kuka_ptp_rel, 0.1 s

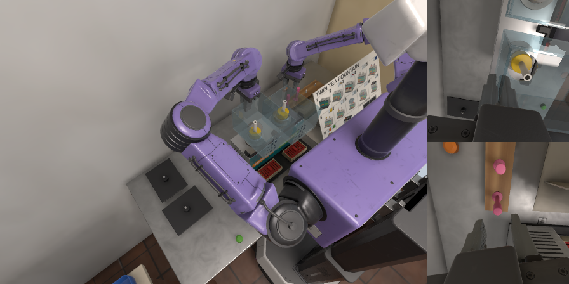R joints 111 53 48 96 -57 -76 132, 522 -312 164, 0 0 -100, -97 -26 0, 38. L joints 125 17 65 97 -33 -88 4, 463 10 328, 1 0 -100, -100 -1 -1, 7. Torso joints 784. Base. Camera 5 389 1004, 50 -23 -83, -58 -80 -13

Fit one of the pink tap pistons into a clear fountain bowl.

R: PTP_REL {A1 -0.04, A2 -0.13, A3 0.02, A4 -0.09, A5 0.05, A6 -0.02, A7 0.03}
L: PTP_REL {A1 -0.03, A2 0.07, A3 -0.04, A4 -0.02, A5 -0.01, A6 0.03, A7 -0.11}
L: GRIP(0.2)
